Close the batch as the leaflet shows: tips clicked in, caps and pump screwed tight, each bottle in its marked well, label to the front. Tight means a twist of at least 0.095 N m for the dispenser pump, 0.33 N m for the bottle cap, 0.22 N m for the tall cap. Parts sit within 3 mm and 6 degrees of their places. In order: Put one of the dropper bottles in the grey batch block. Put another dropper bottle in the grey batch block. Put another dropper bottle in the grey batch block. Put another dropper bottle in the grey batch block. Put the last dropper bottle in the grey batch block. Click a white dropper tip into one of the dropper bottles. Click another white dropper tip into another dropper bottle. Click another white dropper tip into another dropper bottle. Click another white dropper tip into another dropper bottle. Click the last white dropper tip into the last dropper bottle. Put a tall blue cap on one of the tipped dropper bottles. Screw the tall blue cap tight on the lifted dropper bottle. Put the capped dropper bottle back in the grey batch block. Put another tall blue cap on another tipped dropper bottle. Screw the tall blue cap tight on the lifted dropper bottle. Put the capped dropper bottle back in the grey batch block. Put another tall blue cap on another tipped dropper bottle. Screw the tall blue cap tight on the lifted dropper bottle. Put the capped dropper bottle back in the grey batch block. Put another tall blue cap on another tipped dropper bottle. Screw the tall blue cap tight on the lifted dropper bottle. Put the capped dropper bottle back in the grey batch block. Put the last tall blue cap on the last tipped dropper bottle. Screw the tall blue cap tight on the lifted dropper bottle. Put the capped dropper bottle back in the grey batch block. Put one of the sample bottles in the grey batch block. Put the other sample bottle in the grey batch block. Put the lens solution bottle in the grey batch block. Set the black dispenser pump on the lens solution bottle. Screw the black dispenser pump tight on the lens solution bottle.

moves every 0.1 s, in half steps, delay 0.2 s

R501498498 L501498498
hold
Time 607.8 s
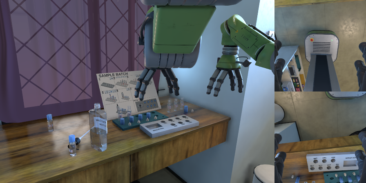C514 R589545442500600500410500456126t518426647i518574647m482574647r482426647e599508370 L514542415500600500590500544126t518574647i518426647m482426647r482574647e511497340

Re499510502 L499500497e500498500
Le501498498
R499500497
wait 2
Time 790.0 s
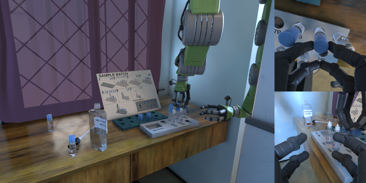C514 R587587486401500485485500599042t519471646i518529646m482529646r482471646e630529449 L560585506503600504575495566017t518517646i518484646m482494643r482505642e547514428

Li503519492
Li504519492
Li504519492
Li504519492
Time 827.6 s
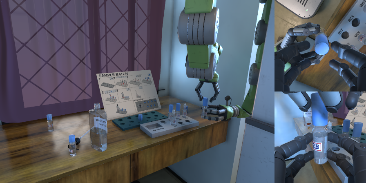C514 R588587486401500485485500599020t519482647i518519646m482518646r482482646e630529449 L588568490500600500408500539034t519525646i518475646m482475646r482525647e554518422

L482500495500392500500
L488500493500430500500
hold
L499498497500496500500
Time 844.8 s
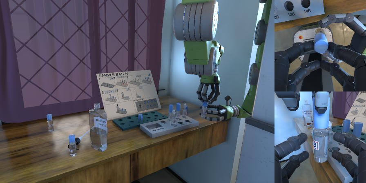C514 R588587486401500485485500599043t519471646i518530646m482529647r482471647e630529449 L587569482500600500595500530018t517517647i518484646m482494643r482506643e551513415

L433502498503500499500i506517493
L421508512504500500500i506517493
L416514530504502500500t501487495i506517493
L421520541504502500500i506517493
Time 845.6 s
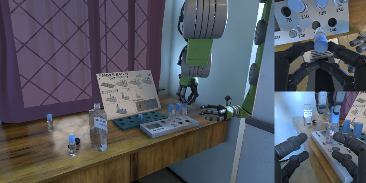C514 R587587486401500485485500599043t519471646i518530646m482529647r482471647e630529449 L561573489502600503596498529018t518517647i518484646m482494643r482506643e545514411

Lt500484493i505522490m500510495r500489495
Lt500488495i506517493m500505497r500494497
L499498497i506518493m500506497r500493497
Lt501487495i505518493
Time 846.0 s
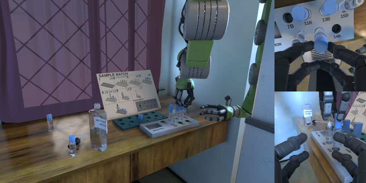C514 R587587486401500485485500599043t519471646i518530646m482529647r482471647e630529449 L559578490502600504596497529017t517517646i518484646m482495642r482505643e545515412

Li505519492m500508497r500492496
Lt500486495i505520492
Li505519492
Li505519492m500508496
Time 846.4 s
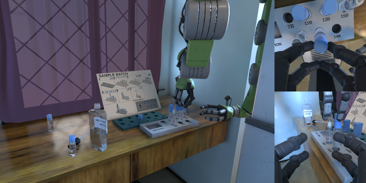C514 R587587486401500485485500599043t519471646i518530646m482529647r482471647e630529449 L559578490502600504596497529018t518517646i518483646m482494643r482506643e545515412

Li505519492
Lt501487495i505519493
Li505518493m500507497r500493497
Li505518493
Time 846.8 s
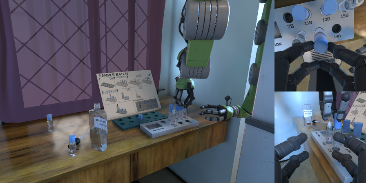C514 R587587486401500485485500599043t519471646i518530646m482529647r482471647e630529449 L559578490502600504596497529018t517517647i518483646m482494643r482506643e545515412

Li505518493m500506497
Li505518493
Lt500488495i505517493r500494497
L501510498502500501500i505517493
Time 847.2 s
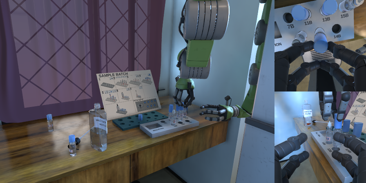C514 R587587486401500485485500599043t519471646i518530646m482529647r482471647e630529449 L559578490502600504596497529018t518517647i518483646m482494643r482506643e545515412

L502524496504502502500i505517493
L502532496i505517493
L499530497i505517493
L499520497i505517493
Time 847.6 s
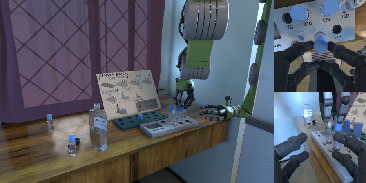C514 R587587486401500485485500599043t519471646i518530646m482529647r482471647e630529449 L559580490501600505596498528018t518517647i518483646m482494643r482506643e545516411

Li505517493
L501500498i505517493
Li505517493
Li505517493
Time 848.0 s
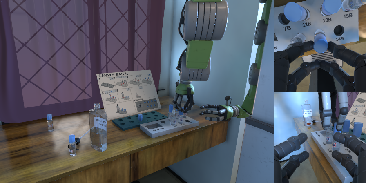C514 R587587486401500485485500599043t519471646i518530646m482529647r482471647e630529449 L559584490501600505596498528018t518517647i518483646m482494643r482506643e545517411

Li505517493
Li504517493
Li504517493
Li504517493
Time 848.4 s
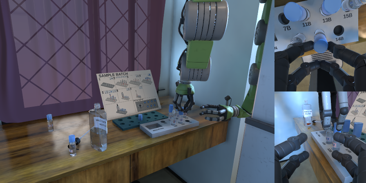C514 R587587486401500485485500599043t519471646i518530646m482529647r482471647e630529449 L559584490501600506596498528018t518517647i518483646m482494643r482506643e545517411

Lt500487495i504517493
Li504517493
Li504517493
Li504517493
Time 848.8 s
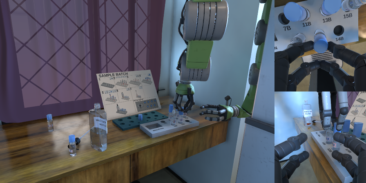C514 R587587486401500485485500599043t519471646i518530646m482529647r482471647e630529449 L559584490501600506596498528018t518517647i518483646m482494643r482506643e545517411

Li504517493
Lt500491497i503512496m500504498r500495498
Lt500497499i501504499m500501499r500499499
Lt500501500i500499500m500499500r500501500
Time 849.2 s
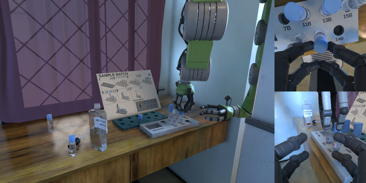C514 R587587486401500485485500599043t519471646i518530646m482529647r482471647e630529449 L559584490501600506596498528018t518517647i518483646m482494643r482506643e545517411

Lt500501500i500499500m500499500r500502500
Lt500502500i500499500m500498500r500502500
Lt500502500i500498500m500498500r500502500
Lt500506499i500494499m500491501r500509501
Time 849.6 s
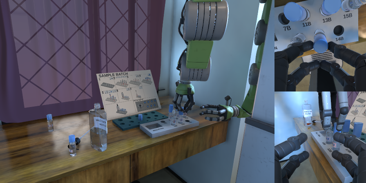C514 R587587486401500485485500599043t519471646i518530646m482529647r482471647e630529449 L559584490501600506596498528021t518518647i518481647m482493643r482507643e545517411

Lt500506500i500493500m500487503r500513503
Li500496500m500487503r500513503
Lm500491502r500510502
Lm500494501
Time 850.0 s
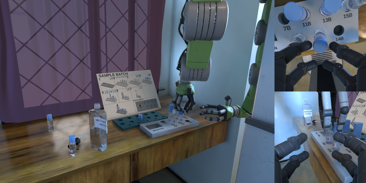C514 R587587486401500485485500599043t519471646i518530646m482529647r482471647e630529449 L559585490501600506596498528031t518524646i518477646m482485644r482514644e545517411

hold
hold
hold
L499496497t501502500i500498500m500497501r500503501
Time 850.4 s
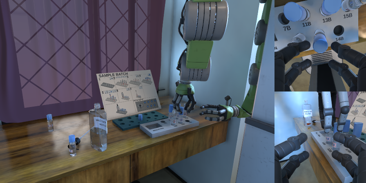C514 R587587486401500485485500599043t519471646i518530646m482529647r482471647e630529449 L559585490501600506596498528034t518525647i518475647m482476646r482524646e545517411

L499482497
L498466499500494500500m500498500r500502500
L495446502500478500500
L486440506500458500500
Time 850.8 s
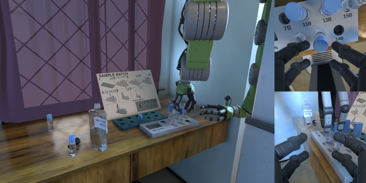C514 R587587486401500485485500599043t519471646i518530646m482529647r482471647e630529449 L559583490501600506596498528037t519527647i518474647m482474647r482526647e545517411

L464452517501440498500
L441474525499426497500
L423500533499416497500
L416520539498412499500
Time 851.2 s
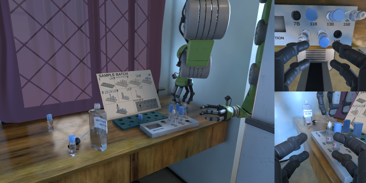C514 R588587486401500485485500599043t519471646i518530646m482529647r482471647e630529449 L556573492500600506585497553038t519527647i518473647m482473646r482527646e544515412

L413530539498410499500
L413530539500408500500
L413528539501408498500
L413528539501408498500
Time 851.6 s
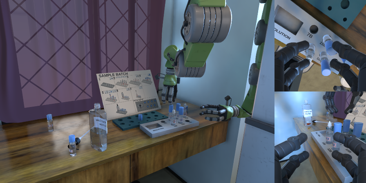C514 R587587486401500485485500599043t519471646i518530646m482529647r482471647e630529449 L539575500499600504538497593038t519527647i518473647m482473646r482527646e542516420

L414528538498408499500
L416530539498410499500
L417532540499410497500
L425538534499414497500
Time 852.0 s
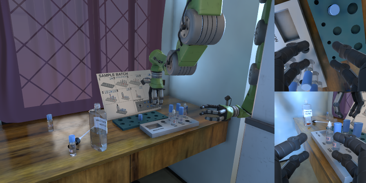C514 R587587486401500485485500599043t519471646i518530646m482529647r482471647e630529449 L520582508498600502472498596038t519527647i518473647m482473646r482527646e537515431

L449544523498430499500
L475544509500452500500
L493526501502476501500
L501508498502492501500
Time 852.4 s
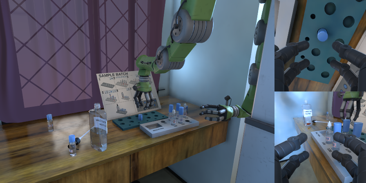C514 R587587486401500485485500599043t519471646i518530646m482529647r482471647e630529449 L505590515500600499423501563038t519527647i518473647m482473646r482527646e529512444

hold
hold
L499518497
L499536497
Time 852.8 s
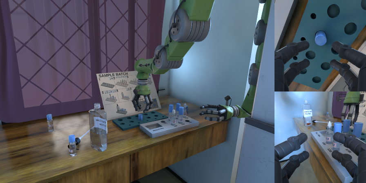C514 R587587486401500485485500599043t519471646i518530646m482529647r482471647e630529449 L504593515500600499416501554038t519527647i518473647m482473646r482527646e528512445

L500542496
L499534497t500496500i500503500m500502500r500498500
L499520497t500491500i500509500m500508500r500492500
Lt500494500i500505500m500510500r500490500
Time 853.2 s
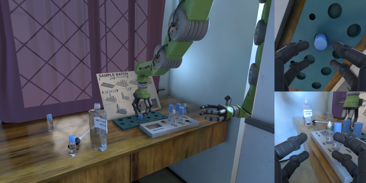C514 R587587486401500485485500599043t519471646i518530646m482529647r482471647e630529449 L504599515500600499416501554038t519527647i518473647m482473646r482527646e527511446

L501498498t500494500i500505500m500505500r500495500
Lt500496500i500504500m500505500r500496500
Lt500492497i500511496m500509497r500491497
Lt500484493i500523490m500522491r500478491
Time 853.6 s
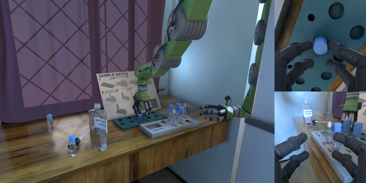C514 R587587486401500485485500599043t519471646i518530646m482529647r482471647e630529449 L504602515500600499416501554025t519520647i518479647m482481646r482519646e527511447

Lt500481492i500526488m500524489r500476489
L500496500t500484493i500522490m500514493r500486493
L501484498t500486494i500520492m500507497r500493497
L502468496500494500500t500489496i500517494m500504499r500496499
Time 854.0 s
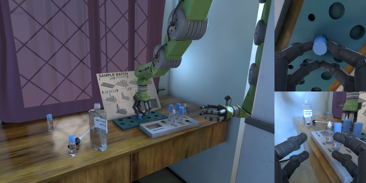C514 R587587486401500485485500599043t519471646i518530646m482529647r482471647e630529449 L504602515500600499416501554018t519516646i518483646m482494642r482506642e527511447

L514458487500470500500t499490497i500515496m500502500r500498500
L528454477500440500500t499491497i500513496m500501500r500499500
L541458465500420500500t500492498i500511497m500499501r500501501
L549464460500410500500t500494498i500508497m500496501r500503501
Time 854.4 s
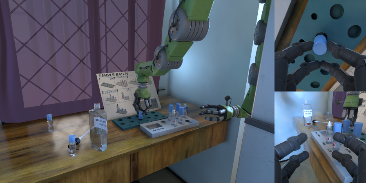C514 R587587486401500485485500599043t519471646i518530646m482529647r482471647e630529449 L505597515500600499412500547018t519517646i518482646m482494643r482506643e528513444

L552466458498406499500t500495498i500506498m500495501r500505501
L551466459498406499500t500496499i500505499m500494502r500506502
L553466460498406499500t500497499i500504499m500495502r500505502
L553468460498406499500
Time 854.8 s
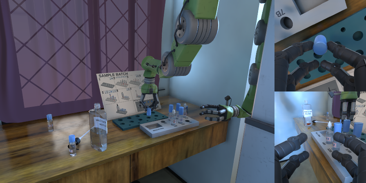C514 R587587486401500485485500599043t519471646i518530646m482529647r482471647e630529449 L515588507500600500401500487019t518517647i518482646m482491644r482509644e534518433

L551466459499406497500t500497499m500498501r500502501
L552466458501406498500t500498499i500504499m500498500r500502500
L552466458500406500500i500503499
L552466458498406499500m500498500r500502500
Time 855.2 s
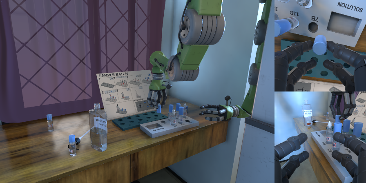C514 R587587486401500485485500599043t519471646i518530646m482529647r482471647e630529449 L526581499500600500430500428020t518517647i518481647m482486646r482514646e539521423

L553466460498408499500t500495498i500506498m500502499r500498499
L549470463498412499500t500492497i500511496m500507497r500493497
L536488472499434497500t500489496i499515494m500512496r500489496
L521504482499460497500t500489496i499517494m500511496r500489496
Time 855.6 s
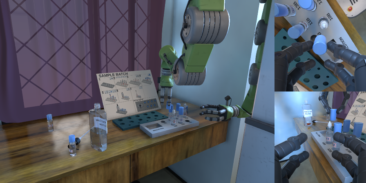C514 R587587486401500485485500599043t519471646i518530646m482529647r482471647e630529449 L537574491500600501490501401020t518517647i518481647m482484645r482515645e542522415

L507508490498482499500m500507498r500493498
L502502496t500491497i499514496m500501500r500498500
Lt500493498i499510497m500498501r500502501
Lt500495498i499508497m500496501r500504501
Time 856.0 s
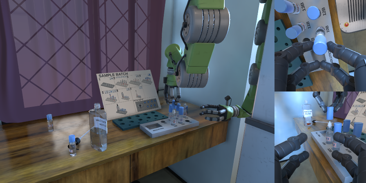C514 R587587486401500485485500599043t519471646i518530646m482529647r482471647e630529449 L542573487500600501524500403018t518517646i518482646m482494642r482506642e543523411

L501502498t500496499i499505498m500494502r500506502
L501512498503500499500t500497499i499504499m500494502r500506502
L502524496504500497500i499504499m500495502r500505502
L499530497i499505499m500498501r500502501
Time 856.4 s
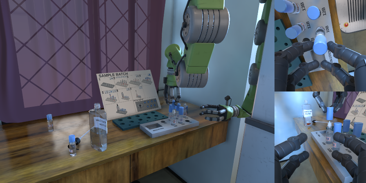C514 R587587486401500485485500599043t519471646i518530646m482529647r482471647e630529449 L542573487500600500524500403019t518517647i518482646m482490644r482510644e543523411

L499530497503500499500t500495498i499506498m500501500r500499500
L501528498i499507498m500502499r500498499
L501526498500508500500i499507498
L499516506500548500500i499507498
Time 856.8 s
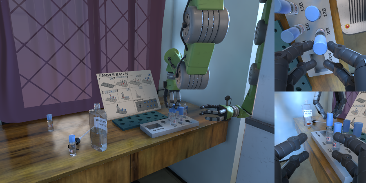C514 R587587486401500485485500599043t519471646i518530646m482529647r482471647e630529449 L542579487501600502524501403020t518517647i518482647m482486645r482514645e543525410

L499506511500592500500i499508498m500501500r500499500
L502506513500616500500t500492498i499511497m500505499r500495499
L504506514500622500500t500491497i499513496m500507498r500493498
L509504514500622500500i499513496m500505498r500495498
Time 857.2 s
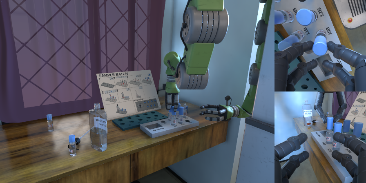C514 R587587486401500485485500599043t519471646i518530646m482529647r482471647e630529449 L542582489502600502492502400019t518517646i518482646m482488645r482512645e543525411

L513504509500622500500t500493498i499510497m500500499r500500499
L515504506502622501500t500495499i499508498m500497501r500503501
Re500502500 L515502501502614501500t500496499i499506498m500495502r500505502e504486509
L512490499500574500500t500497499i499505499m500495502r500505502
